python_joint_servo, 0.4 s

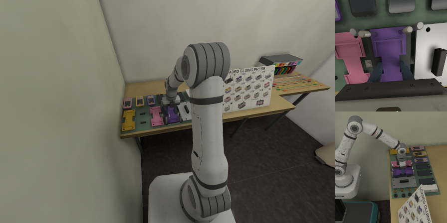R joints -7 26 108 0 46 1, 559 62 884, 0 0 -100, 10 -99 0, 45. Torso joints 423. Camera 4 142 1456, 69 -7 -72, -10 -99 0
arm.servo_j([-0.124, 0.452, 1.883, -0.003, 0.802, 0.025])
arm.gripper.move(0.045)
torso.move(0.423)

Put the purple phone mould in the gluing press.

arm.servo_j([-0.124, 0.463, 1.885, -0.003, 0.792, 0.025])
arm.gripper.move(0.038)
